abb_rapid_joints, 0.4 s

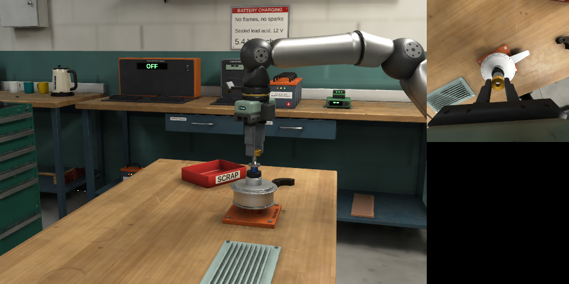R joints 25 35 55 72 -28 86 -131, 600 73 169, 0 0 -100, -38 -93 0, 28. Torso joints 395. Camera 418 1104 406, 26 -94 -21, -96 -27 0
MoveAbsJ [25.1,35.3,55.1,72.3,-28.4,86.0,-131.3], vmax, fine, tool0;
g_MoveTo 28.2;
Set_torso [395.4];

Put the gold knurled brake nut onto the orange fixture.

MoveAbsJ [25.3,35.2,55.2,72.8,-28.2,85.7,-131.2], vmax, fine, tool0;
g_MoveTo 0.2;
